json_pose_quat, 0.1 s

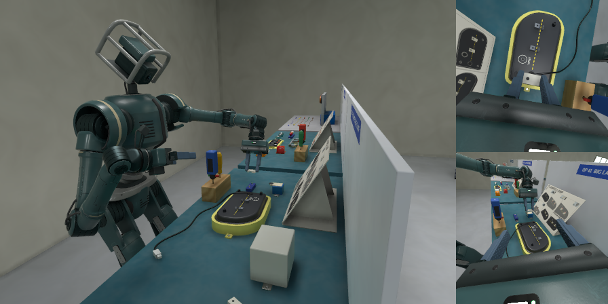R 354 -194 293, 39 90 -20, 89 -31 33, 96. L 486 137 166, 0 -50 -86, -100 -1 0, 34. Base. Camera 804 -916 524, -36 90 -25, 93 36 -4
{"right": {"position": [0.354, -0.194, 0.293], "rotation": [0.254, -0.564, -0.529, -0.581], "gripper": 0.096}, "left": {"position": [0.486, 0.137, 0.166], "rotation": [0.185, 0.685, -0.680, 0.185], "gripper": 0.034}, "base": [0.000, 0.000, 0.000]}

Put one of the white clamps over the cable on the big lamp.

{"right": {"position": [0.346, -0.172, 0.258], "rotation": [0.249, -0.582, -0.566, -0.529], "gripper": 0.060}, "left": {"position": [0.485, 0.104, 0.159], "gripper": 0.031}}
